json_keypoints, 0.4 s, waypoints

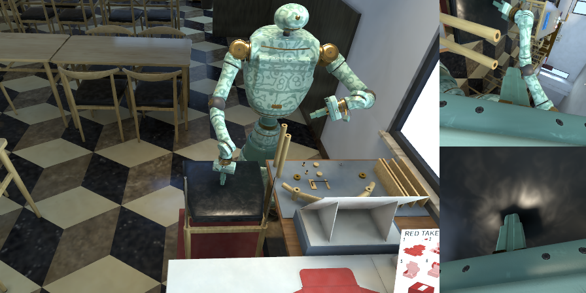R 536 -299 791, 23 -5 -97, -19 -98 0, 0. L 419 116 1156, -2 -88 -48, -3 -48 88, 0. Base. Camera 1650 -360 1976, -76 2 -65, -1 100 5
{"right": {"points": [508.8, -293.0, 907.8, 538.4, -289.1, 791.2, 534.5, -308.8, 791.3]}, "left": {"points": [421.3, 221.3, 1213.0, 419.1, 111.1, 1164.5, 419.7, 120.6, 1146.9]}, "base": [0.0, 0.0, 0.000]}

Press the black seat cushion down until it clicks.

{"right": {"points": [509.6, -293.4, 898.5, 539.5, -288.9, 781.9, 535.6, -308.6, 781.9]}, "left": {"points": [430.7, 214.3, 1179.6, 435.2, 106.1, 1127.0, 436.1, 116.3, 1109.9]}, "base": [-0.1, 0.0, 0.000]}
